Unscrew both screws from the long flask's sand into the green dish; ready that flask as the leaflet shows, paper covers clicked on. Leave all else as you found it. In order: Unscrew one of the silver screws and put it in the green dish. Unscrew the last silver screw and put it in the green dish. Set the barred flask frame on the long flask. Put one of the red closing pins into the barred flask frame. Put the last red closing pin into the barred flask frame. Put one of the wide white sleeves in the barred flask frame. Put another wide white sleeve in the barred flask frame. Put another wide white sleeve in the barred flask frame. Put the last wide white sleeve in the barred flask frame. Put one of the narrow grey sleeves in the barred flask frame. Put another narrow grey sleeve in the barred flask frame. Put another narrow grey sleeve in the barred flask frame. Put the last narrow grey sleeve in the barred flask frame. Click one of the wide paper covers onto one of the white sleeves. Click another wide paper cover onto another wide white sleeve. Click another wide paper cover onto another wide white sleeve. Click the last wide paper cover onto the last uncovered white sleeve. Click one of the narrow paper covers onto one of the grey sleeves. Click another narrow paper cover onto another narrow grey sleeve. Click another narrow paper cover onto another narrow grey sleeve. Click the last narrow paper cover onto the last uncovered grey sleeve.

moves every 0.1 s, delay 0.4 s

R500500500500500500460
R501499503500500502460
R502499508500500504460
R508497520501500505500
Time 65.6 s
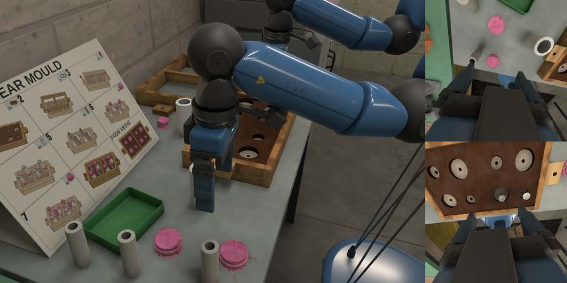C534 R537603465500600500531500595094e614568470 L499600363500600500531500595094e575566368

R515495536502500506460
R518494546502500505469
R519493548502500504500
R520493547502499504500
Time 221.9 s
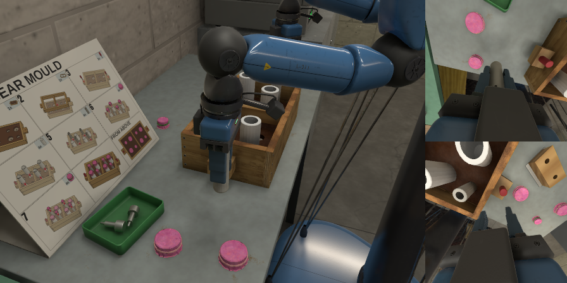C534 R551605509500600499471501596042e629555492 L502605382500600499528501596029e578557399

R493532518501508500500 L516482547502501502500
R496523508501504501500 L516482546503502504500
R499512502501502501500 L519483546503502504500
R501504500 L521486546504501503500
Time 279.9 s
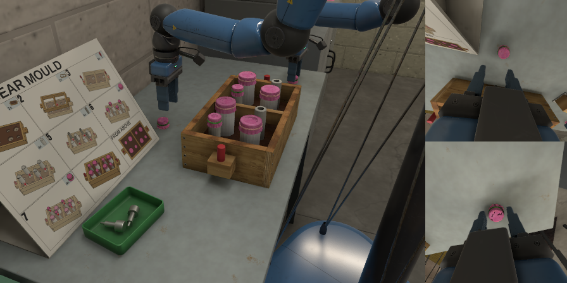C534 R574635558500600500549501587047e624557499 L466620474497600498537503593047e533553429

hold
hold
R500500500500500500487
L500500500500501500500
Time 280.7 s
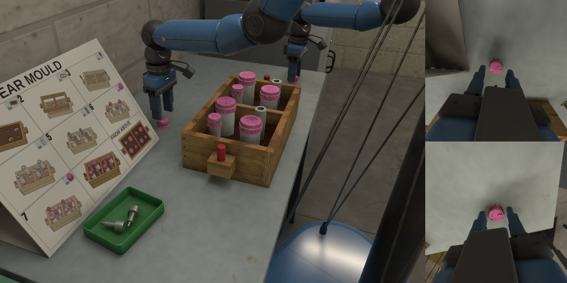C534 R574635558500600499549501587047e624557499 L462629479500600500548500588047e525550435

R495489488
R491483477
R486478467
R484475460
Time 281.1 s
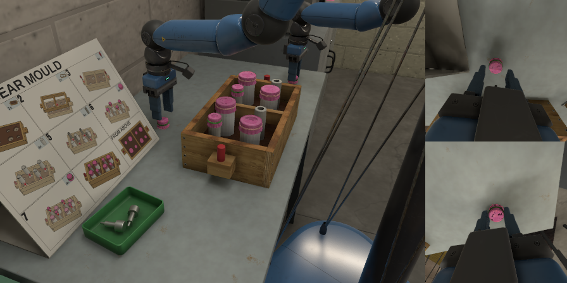C534 R574635558500600499549501587035e624557499 L462629479500600500549500587047e525550435

R483474458
R483474459
R483474459
R482474459
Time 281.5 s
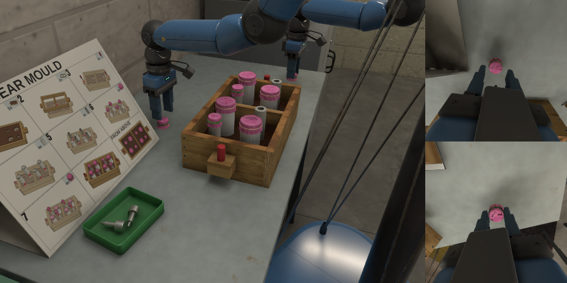C534 R570628548500600500549500587035e627557494 L462629479500600500549500587047e525550435

R483475459
R483475458
R482475457
R482476457
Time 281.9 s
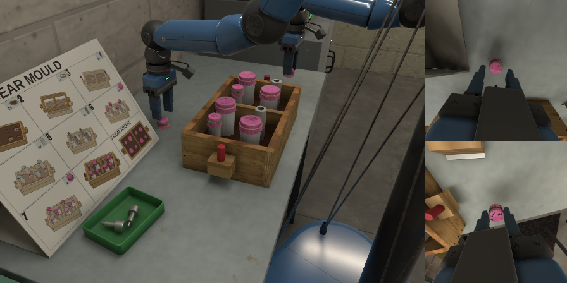C534 R562616530500600500549500587035e632557490 L462629479500600500549500587047e525550435

R481478457
R481482457
R481486457
R485496466
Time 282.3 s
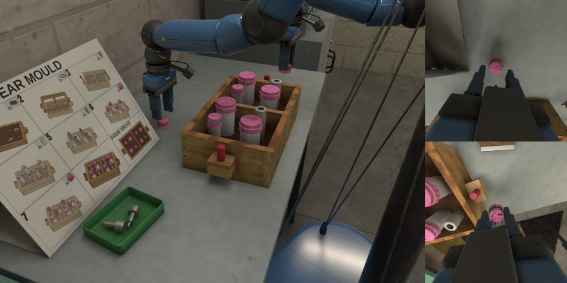C534 R555605511500600500548500587035e631557491 L462629479500600500549500587047e525550435

R491506479
R496508490
hold
hold
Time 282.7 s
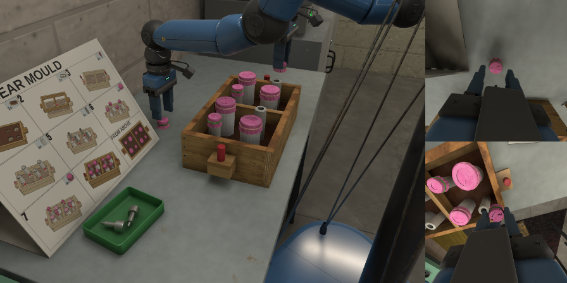C534 R547597492500600500548500587035e624557491 L462629479500600500549500587047e525550435

R499500500
hold
R500502500
R501504500
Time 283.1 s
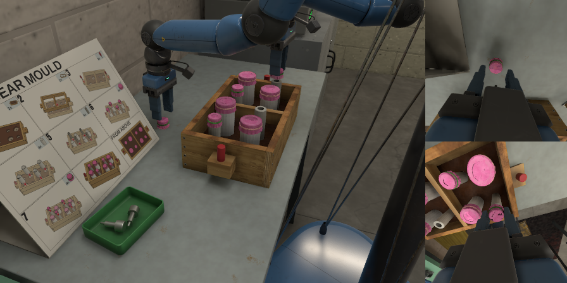C534 R544599486500600500548500587035e622557491 L462629479500600500549500587047e525550435

R501507500
R501510500
R501512500
R500512500
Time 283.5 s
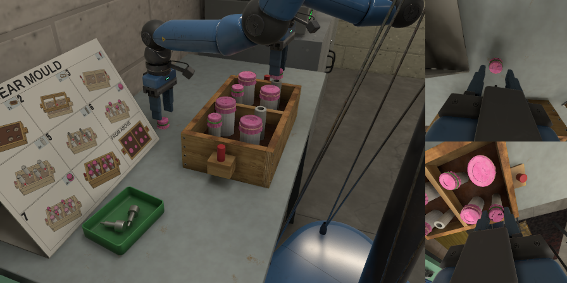C534 R544600486500600499548501587035e622557491 L462629479500600500549500587047e525550435

R500512500
R501512500
R501508500
hold
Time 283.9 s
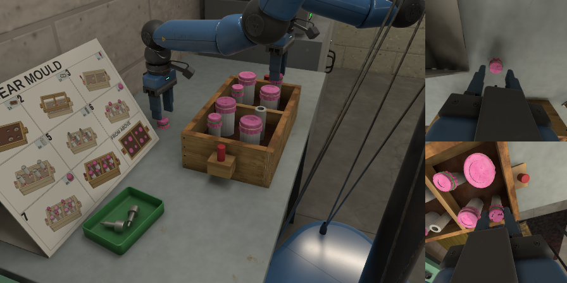C534 R544604486500600499548501587035e623557491 L462629479500600500549500587047e525550435

hold
hold
R500500500
hold
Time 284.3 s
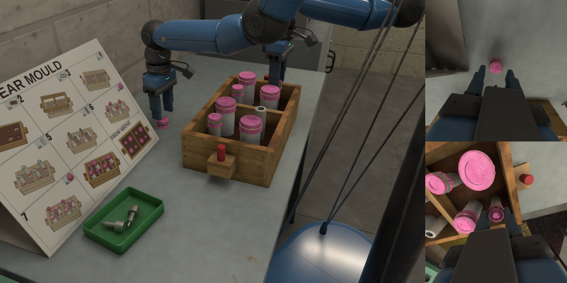C534 R544608486500600499548501587035e624557491 L462629479500600500549500587047e525549435

hold
R500500500
R500500500500500500512
hold
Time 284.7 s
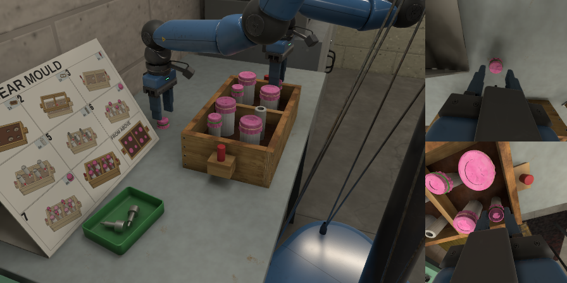C534 R544608486500600499548501587035e624557491 L462629479500600500549500587047e525550435

hold
hold
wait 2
R501499500 L500501500
R502494501 L499506500
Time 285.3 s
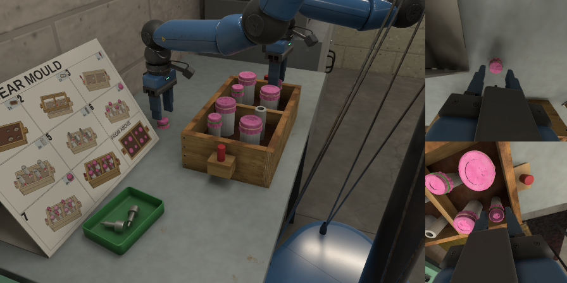C534 R544608486500600499548501587047e624557491 L462629479500600500549500587047e525550435

R504487504501500501500 L499511500
R509481512501500503500 L499513500
R516477520501500504500 L499512500
R520474525501499504500 L500506500
R521473527501499504500
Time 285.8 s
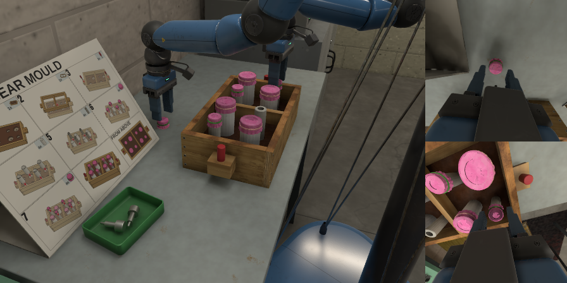C534 R545607487500600499548500587047e624557491 L462631479500600500549500587047e525549435

R520475525501499504500 L501500500
R518477522501499504500
R513482517501500503500
R508488511501500502500
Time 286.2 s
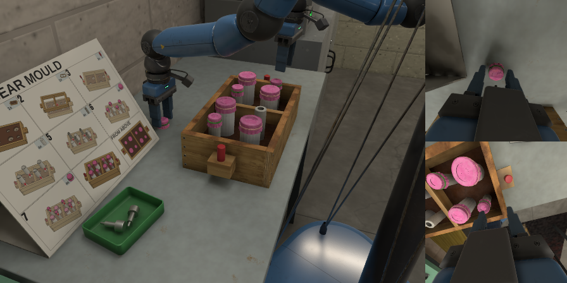C534 R551597495495600501548502588047e632557491 L462636479500600500549500587047e523548436

R504495506
R501499502
hold
hold
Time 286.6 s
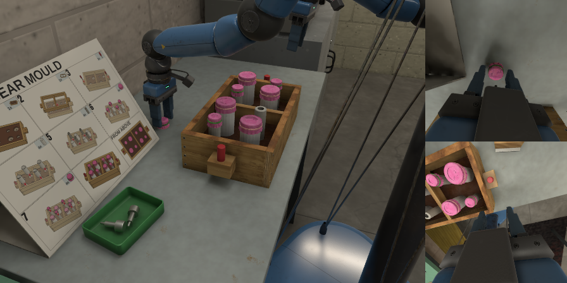C534 R559587504488599502547504588047e639557489 L462636479500600500549500587047e523548436

L500499500500500500487
hold
hold
hold
hold
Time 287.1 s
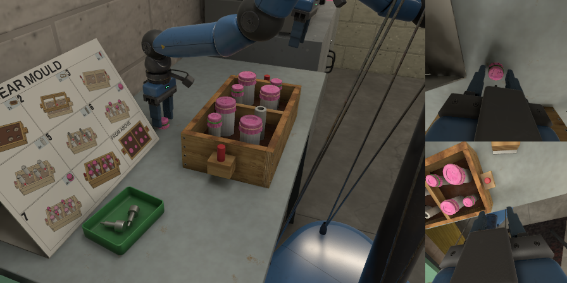C534 R560586506488599502547504588047e640557489 L462636479500600500549500587047e523548436

hold
L500498499
L501490499
L503480500
L507468499
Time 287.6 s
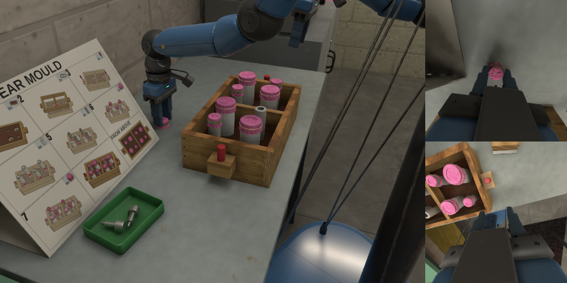C534 R560586506488599502547504588047e640557489 L462635479500600500549500587034e523548436

L514460497
L523459496
L530462494
L536467492500500500500
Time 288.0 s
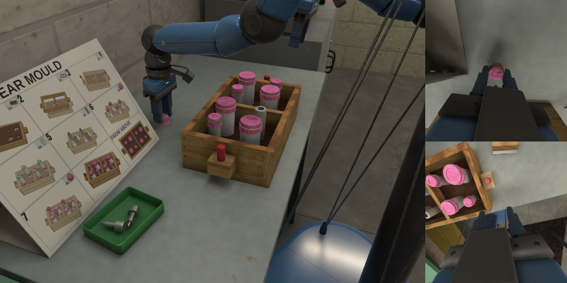C534 R559586506488599502547504588047e640557489 L462631479500600500549500587034e525549435

L539472489
L542477486
L543480484
L544483482
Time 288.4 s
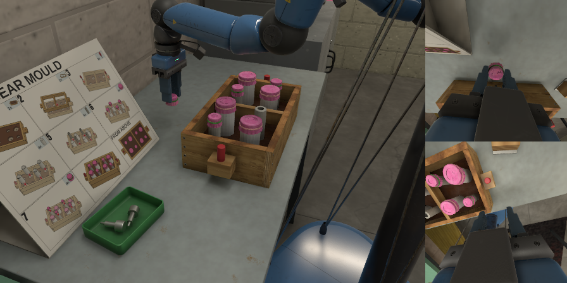C534 R560586506488599502547504588047e640557489 L472613477500600500549500587034e535554429

L544486480
L543488477
L542490475
L541492472
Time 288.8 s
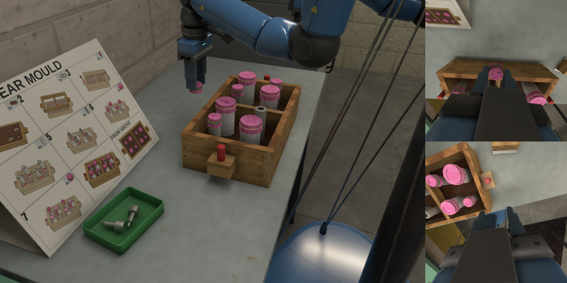C534 R560586506488599502547504588047e640557489 L490602471499600500549500587034e549557419

L540494471
L537499470
L532504471
L522510480
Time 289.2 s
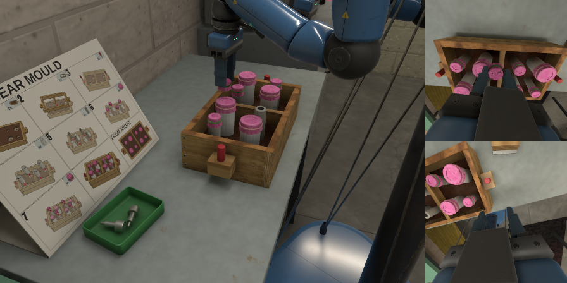C534 R560586506488599502547504588047e640557489 L509596461499600500549500587034e563557405

L511513490
L504510496
hold
hold
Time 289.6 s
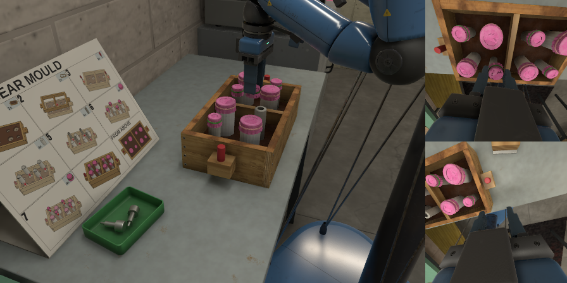C534 R560586506488599502547504588047e640557489 L525596448499600500549500587034e577551389

hold
L500502500
L500505500
L500508500
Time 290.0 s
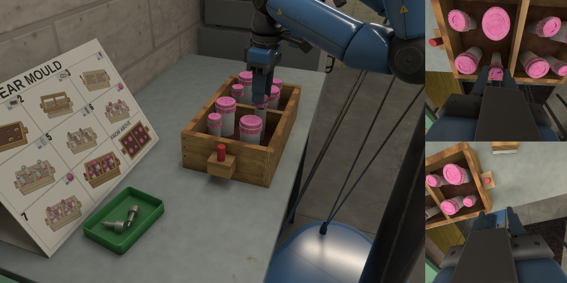C534 R560586506488599502547504588047e640557489 L528600445500600500549500587034e580549385

L500510500
L500512500
L500512500
L500511500
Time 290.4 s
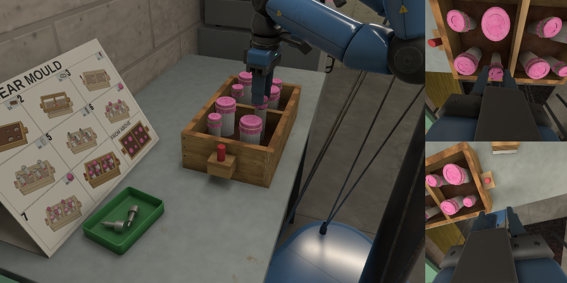C534 R560586506488599502547504588047e640557489 L528601445500600500549500587034e580549385

L500510500
L500506500
hold
hold
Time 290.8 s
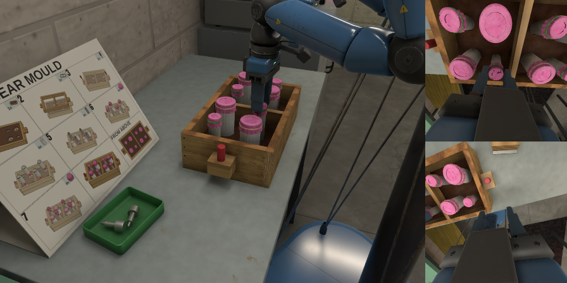C534 R560586506488599502547504588047e640557489 L528606445500600500549500587034e580549385

L500503499
L499500500
hold
hold
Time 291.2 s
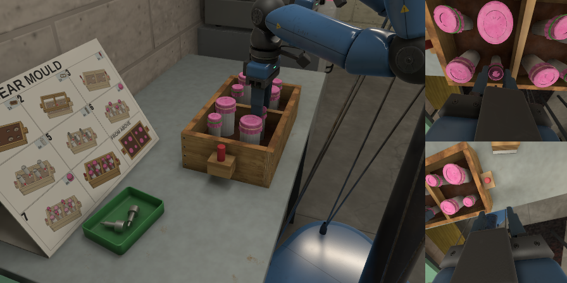C534 R560586506487599502547504588047e640557489 L528608445500600500549500587035e580549385

hold
L500500500500500500512
hold
hold
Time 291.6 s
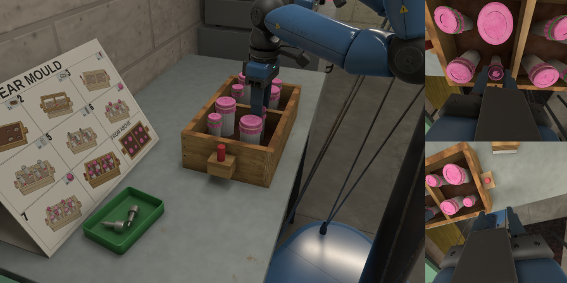C534 R560586506488599502547504588047e640557489 L528608445500600500549500587035e580549385

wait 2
L499493499
L497484498500500501500
L484477495501499503500
L469473490501499504500
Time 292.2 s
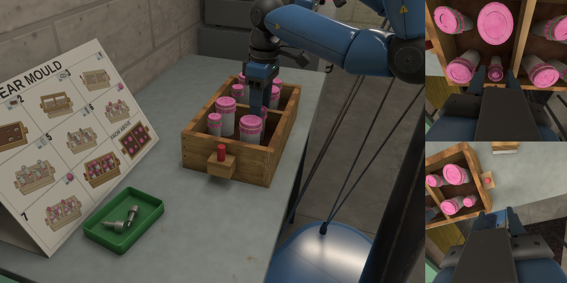C534 R560586506488599502547504588047e640557489 L528608445500600500549500587047e580549385

L460473487501500505500
L455475486501500506500
L453477486501500506500
L453479485501500506500
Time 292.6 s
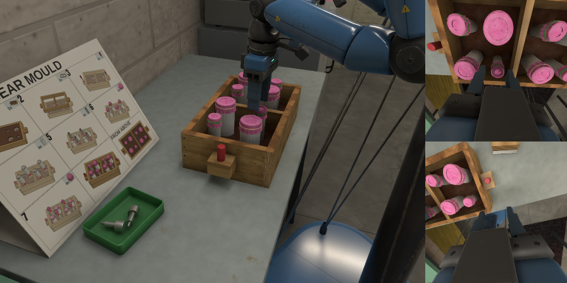C534 R560586506488599502547504588047e640557489 L524602444498600501548500588047e581549387

L453479485501500506500
L455480486501500506500
L464484489500500505500
L476489492500500503500
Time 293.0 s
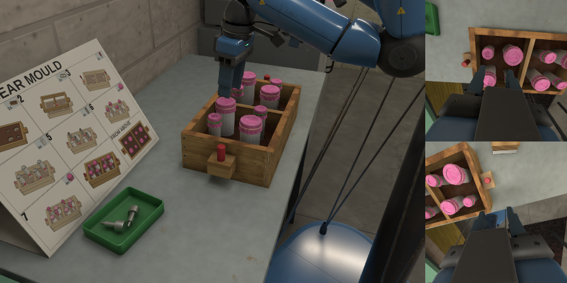C534 R560586506488599502547504588047e640557489 L505591438490599503548502588047e580553401

L487494496500500502500
hold
L500499500
hold
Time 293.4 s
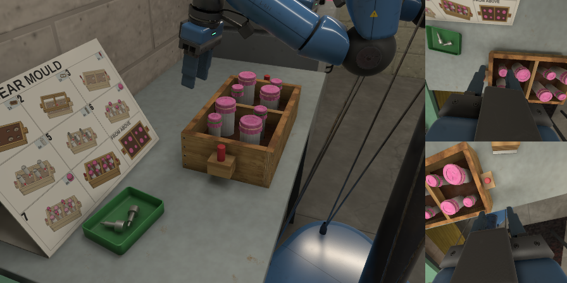C534 R559586506488599502547504588047e640557489 L487582432482598505548504588047e568556410

hold
hold
hold
hold
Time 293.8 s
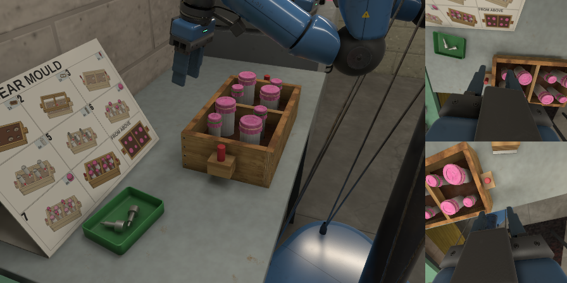C534 R560586506488599502547504588047e640557489 L483581431481598505548505588047e565557411

hold
hold
hold
hold
hold
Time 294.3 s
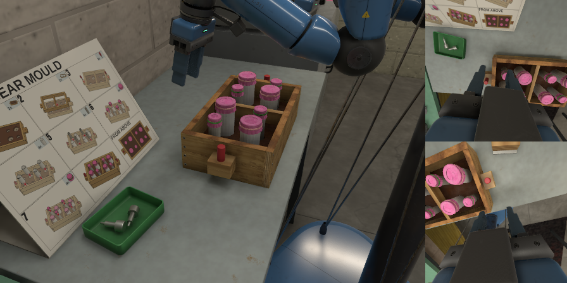C534 R560586506488599502547504588047e640557489 L483581431480598505548505588047e565557411

hold
hold
hold
hold
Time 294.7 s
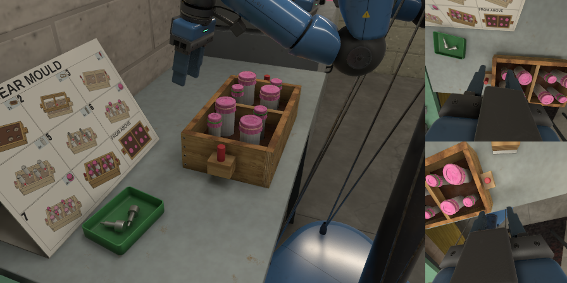C534 R560586506488599502547504588047e640557489 L483581431480598505548505588047e565557411

hold
hold
hold
hold
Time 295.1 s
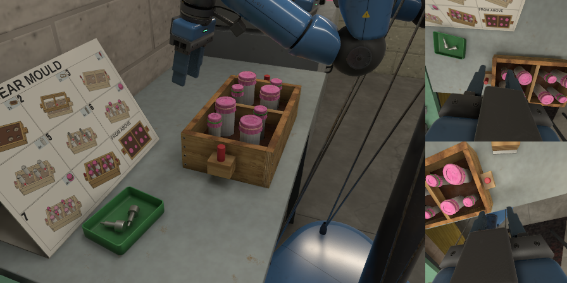C534 R560586506488599502547504588047e640557489 L483581431480598505548505588047e565557411

done
